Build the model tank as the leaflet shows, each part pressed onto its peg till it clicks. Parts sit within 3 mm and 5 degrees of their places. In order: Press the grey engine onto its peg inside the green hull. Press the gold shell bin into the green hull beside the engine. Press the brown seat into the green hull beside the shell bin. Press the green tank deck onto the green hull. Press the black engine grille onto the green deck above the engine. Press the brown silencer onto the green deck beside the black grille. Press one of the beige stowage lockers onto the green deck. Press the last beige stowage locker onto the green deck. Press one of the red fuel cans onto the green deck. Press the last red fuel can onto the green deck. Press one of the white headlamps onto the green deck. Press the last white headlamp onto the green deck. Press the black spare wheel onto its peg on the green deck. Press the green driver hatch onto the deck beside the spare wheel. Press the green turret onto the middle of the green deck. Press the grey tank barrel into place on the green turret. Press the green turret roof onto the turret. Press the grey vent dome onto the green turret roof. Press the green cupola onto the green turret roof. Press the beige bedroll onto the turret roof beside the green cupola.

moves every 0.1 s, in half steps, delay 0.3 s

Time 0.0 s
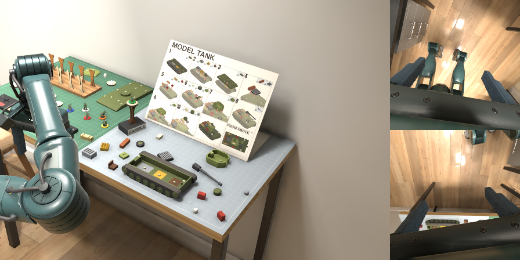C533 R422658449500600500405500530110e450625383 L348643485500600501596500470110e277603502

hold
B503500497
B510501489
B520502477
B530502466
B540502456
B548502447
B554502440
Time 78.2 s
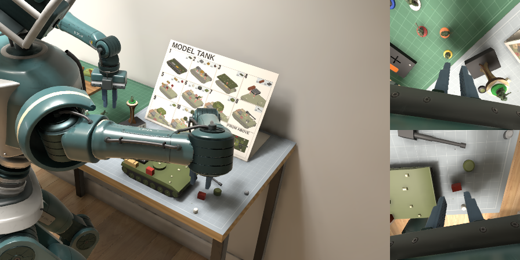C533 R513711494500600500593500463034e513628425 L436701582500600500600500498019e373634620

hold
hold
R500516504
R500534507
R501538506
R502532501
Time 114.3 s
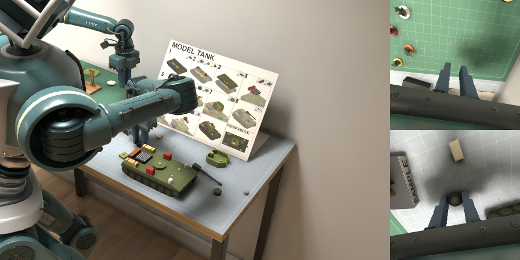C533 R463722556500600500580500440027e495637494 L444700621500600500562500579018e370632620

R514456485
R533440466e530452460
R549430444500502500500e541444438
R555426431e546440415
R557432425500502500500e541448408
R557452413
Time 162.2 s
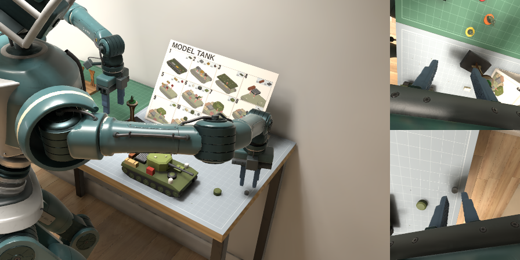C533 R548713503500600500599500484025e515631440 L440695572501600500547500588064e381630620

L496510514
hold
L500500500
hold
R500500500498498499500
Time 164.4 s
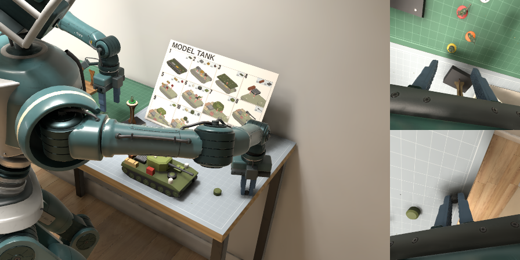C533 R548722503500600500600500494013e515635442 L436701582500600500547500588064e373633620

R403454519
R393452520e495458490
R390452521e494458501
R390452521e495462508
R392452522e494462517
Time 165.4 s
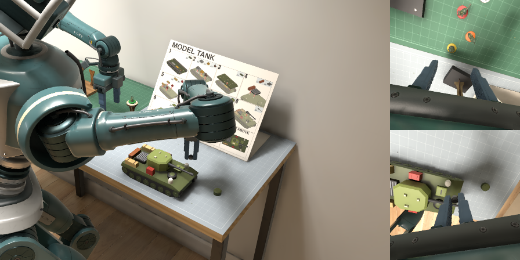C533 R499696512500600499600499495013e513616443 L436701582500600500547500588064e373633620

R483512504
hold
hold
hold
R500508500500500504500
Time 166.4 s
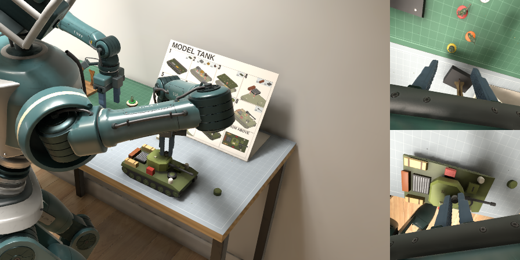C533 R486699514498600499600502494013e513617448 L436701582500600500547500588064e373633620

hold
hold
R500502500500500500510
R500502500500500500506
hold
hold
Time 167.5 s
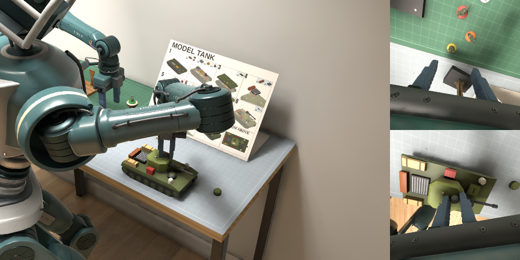C533 R486699514498600499600502494019e513618448 L436701582500600500547500588064e373633620

R500492500501500498500
R500498500500500496500
R500502500
R500508500
R502512501
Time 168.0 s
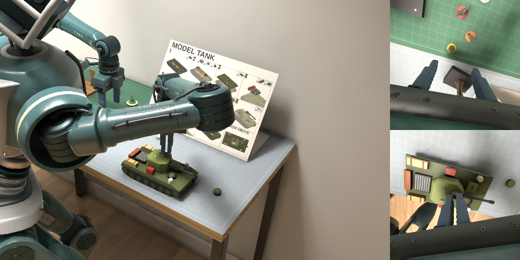C533 R486696514499600500600501494000e512616447 L436701582500600500547500588064e373633620

R502516501
R500516500
R500522500
R500528500500500500500
R500534500
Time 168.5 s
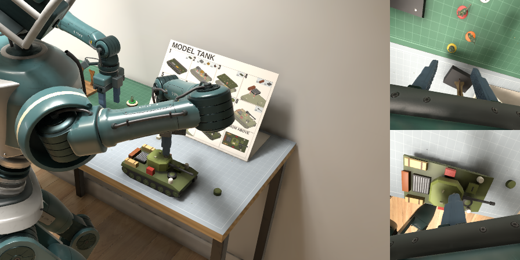C533 R486698514500600500600500494000e513617448 L436700582500600500547500588064e373633620

R500536500
R501532498
R500514500e500500504
R500496500
R500492500
R500492500
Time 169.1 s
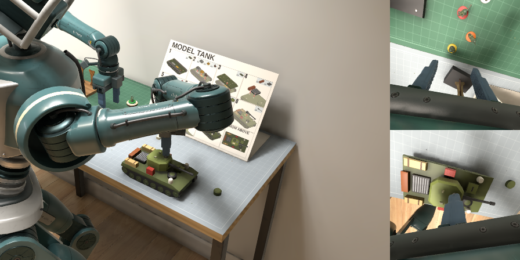C533 R486698514501600500600499494000e512616448 L436701582500600500547500588064e373633620

hold
hold
hold
R501498498
R512488500500496500500
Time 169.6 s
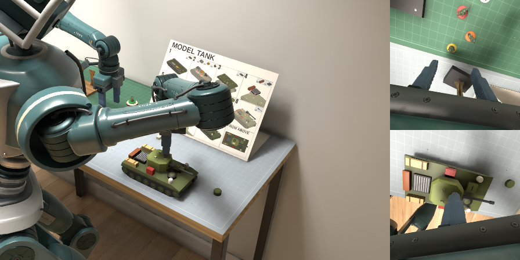C533 R486697514500600500600500494000e512616448 L436701582500600500547500588064e373633620

R526478500500488500536
R552480497500474500500
R575492493500464500500
R589514485499456502500
R596534475497450501500
R589552466498452499500
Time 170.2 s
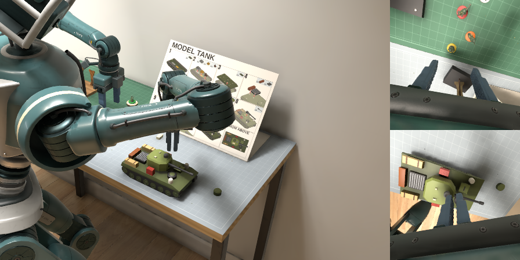C533 R498693513500600500599500512021e513616442 L436701582500600500547500588064e373633620

R580564463498456499500
R564560465500462500500
R551550468500470500500
R534534476501480498500
R521522485500486500500
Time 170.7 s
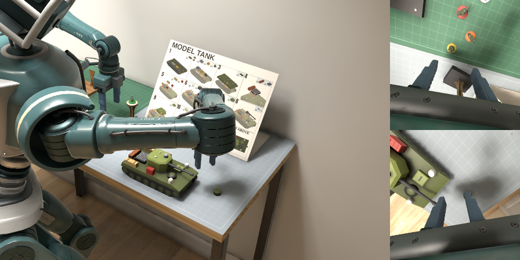C533 R519705506500600500587501549036e514626434 L436701582500600500547500588064e373633620

R511510493
hold
hold
hold
R499516502498498499500e501498510
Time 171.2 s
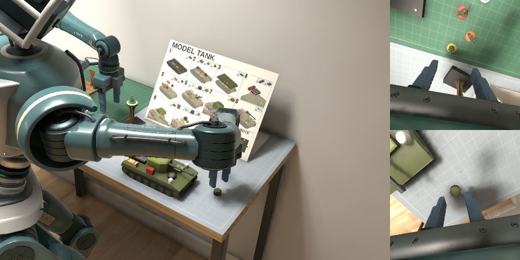C533 R526712501499600500579500561036e514629432 L436701582500600500547500588064e373633620

R498534503498496499500
R501536503
R500532500
R500522500
R500510500501500498480
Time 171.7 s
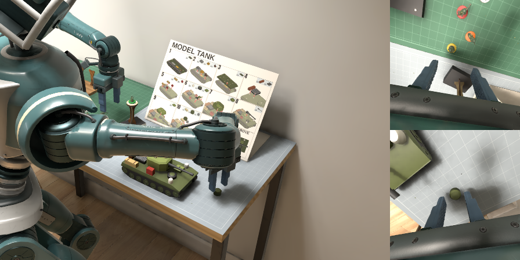C533 R526718502500600499578500562036e514631434 L436701582500600500547500588064e373633620

R500504500
L500500500
hold
hold
R496480502
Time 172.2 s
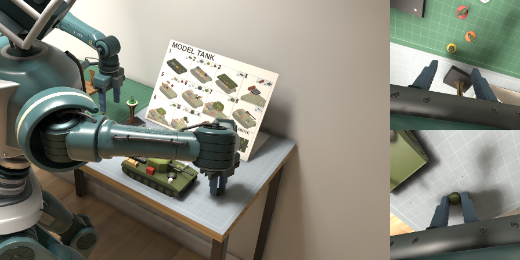C533 R526721502501600500578500562023e515632435 L436701582500600500547500588064e373633620

R489458510500504500500
R472440522500510500500
R453428534500514500500
R437428541500518500500
R426432543500522500500e496458533
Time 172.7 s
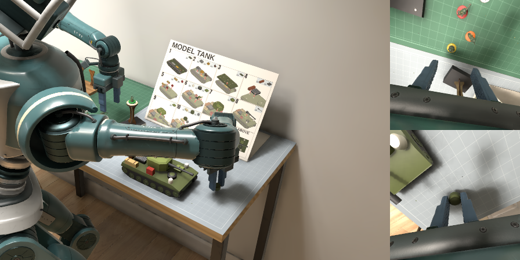C533 R523713504501600500580499559022e514629435 L437701582500600500547500588064e373633620

R416440540499524502500e494458539
R410448538500524500500e493462541
R410462531500524500500e493470541
R412472523500524500500e493474538
R422494515502520501500e493486538
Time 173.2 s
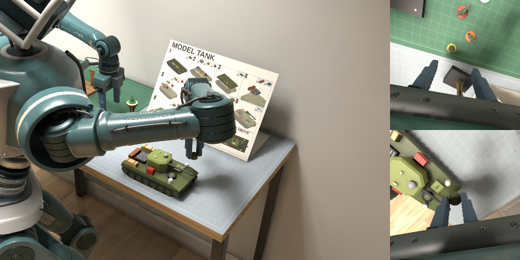C533 R502695515501600499591499542022e513617444 L436701582500600500547500588064e373633620

R435512509502516501500
R457522504500512500500
R477524502
R492516502
hold
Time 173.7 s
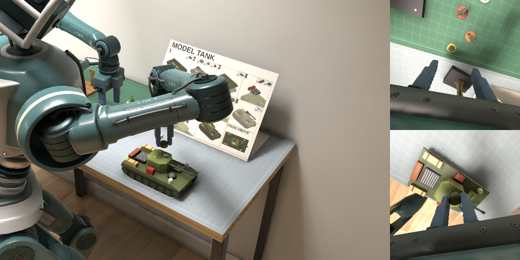C533 R482694518501600499597499525022e511614454 L436701582500600500547500588064e373633620

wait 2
R502506497499502502500
R502512497498502503500
R503512499
R502510501
R500508500
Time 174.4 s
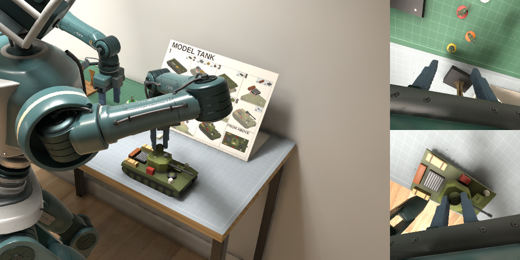C533 R481697518500600498597500524022e512616455 L436701582500600500547500588064e373633620

R500506500
hold
hold
R500504500500464500500
R500504500498434499500
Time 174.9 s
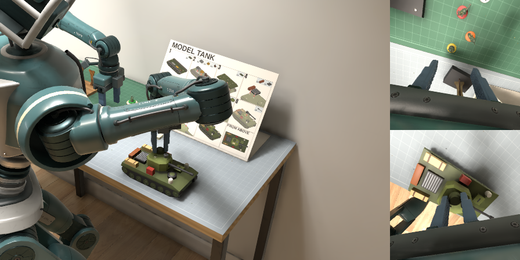C533 R482698518500600498597501524022e512617455 L436701582500600500547500588064e373633620

R500504500499452497500
hold
hold
hold
R500510500502500501500
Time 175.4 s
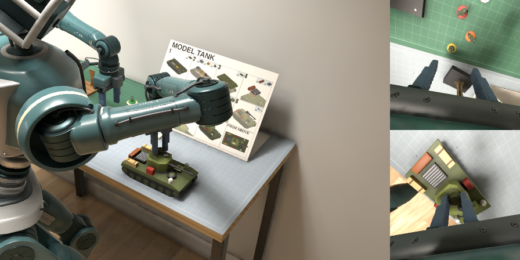C533 R482699518501600498584500554022e512618455 L436701582500600500547500588064e373633620

R500516500
R500520500
R501524498
hold
hold
R500512500
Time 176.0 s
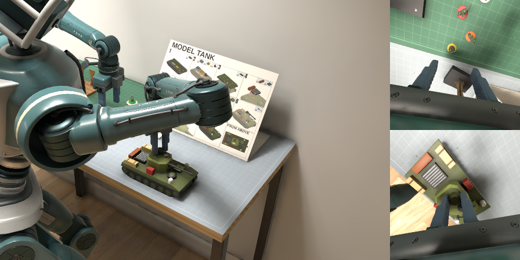C533 R482699518502600499584499554023e512618455 L436700582500600500547500588064e373633620

R500502500
R500500500
hold
hold
hold
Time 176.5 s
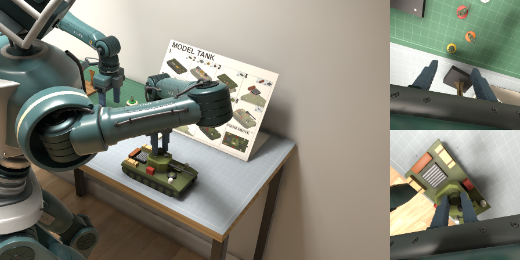C533 R482699518501600499584500554022e512619455 L436701582500600500547500588064e373633620

R500500500500500500510 L516484501500500500472
R500496500500500500506 L533468500
R502480497e496484495 L552450497
R507464493e496476483 L566442496e565466498
R522464476e500480458 L576458491
R540476454499500502500e503490436 L582484483
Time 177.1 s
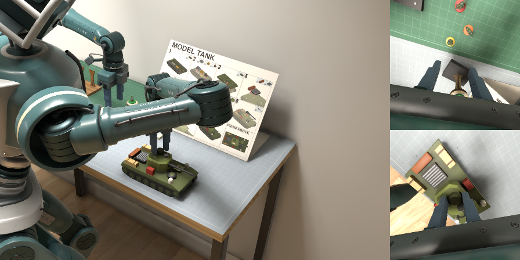C533 R482697518501600499584499553028e512617454 L443694582500600500547500588044e379630620

R559492433 L579512479
R573506418 L573536477
R578514412500500500500 L568560474
R578516412 L567576469
R577518411e476520402 L558576468
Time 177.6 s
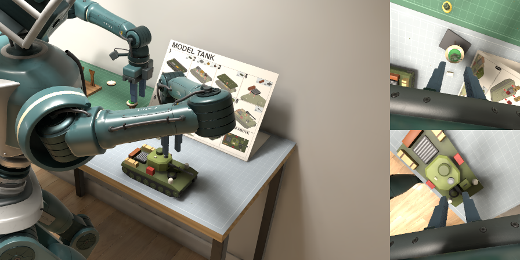C533 R495693504501600499584500553028e512616434 L465692578500600500547500588036e402627617

R578518409500500500500e470516415 L547566470
R577516414e469522424 L533546478
R575516415e469522433 L521530485
R568516422 L511514493
R560514434
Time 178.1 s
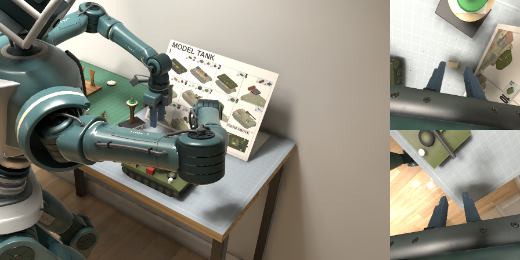C533 R519698477500600500585500553028e505622407 L480710570500600500547500588036e420635610

R542510451499500502500
R526506469
R513502487
hold
R500500500
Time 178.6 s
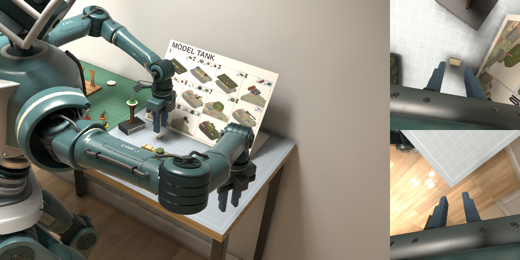C533 R531701464499600500584500554028e500626398 L481711569500600500547500588036e421637609

R500500500
L500504500
L500518500
L498532499502502501500
L498536499
L500532500
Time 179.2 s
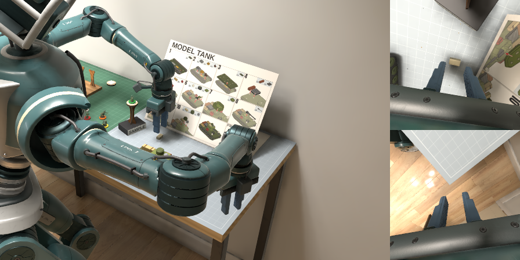C533 R532701463500600500585500553028e500627397 L481713569500600500547500588036e421637609

L500522500
L500510500498498499479
L500504500
L500500500500500500500
L500500500
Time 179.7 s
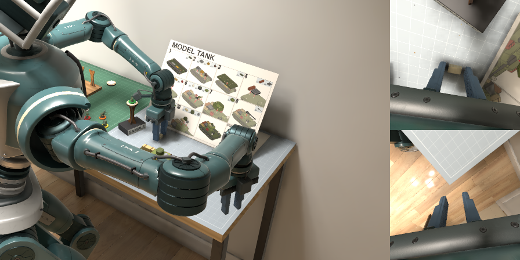C533 R532701463500600500585500553028e500626398 L481720569500600500547500588035e422641609

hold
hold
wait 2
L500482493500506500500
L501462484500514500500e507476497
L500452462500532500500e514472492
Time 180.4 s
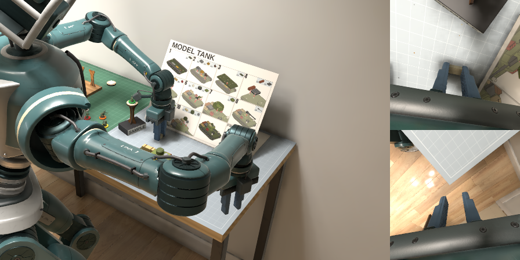C533 R532701463500600500585500553028e500626398 L481720569500600500547500588023e422641609

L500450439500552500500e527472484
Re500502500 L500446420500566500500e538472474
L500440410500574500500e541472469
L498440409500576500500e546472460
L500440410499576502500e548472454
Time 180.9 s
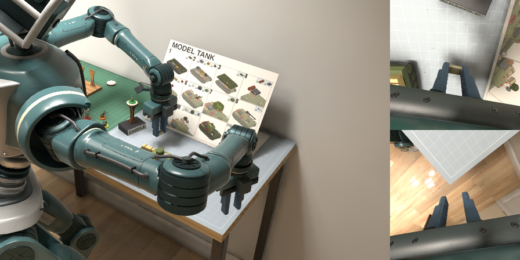C533 R532701463500600500585500553028e500626398 L481706553500600501581499558024e428634605

L501442408499576502500e544468452
L500448410500574500500
L499466415500570500500
L499488422497566501500
L500508432497558501500
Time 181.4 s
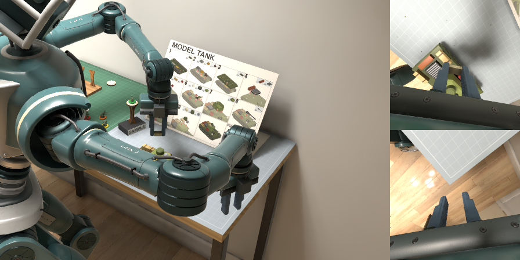C533 R532701463500600500585500553028e500627397 L481691530500600501600500496023e441626592

L501518446500546500500
L500526467500528500500
L499528483498514499500
hold
L500504500
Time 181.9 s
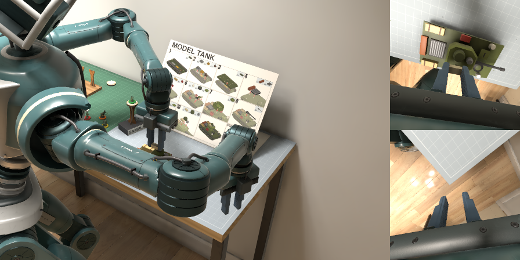C533 R532701463500600500585500553028e500627397 L481693514500600501587501450023e449628580

hold
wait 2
L501508498
L503514499
L503512499
L500510500
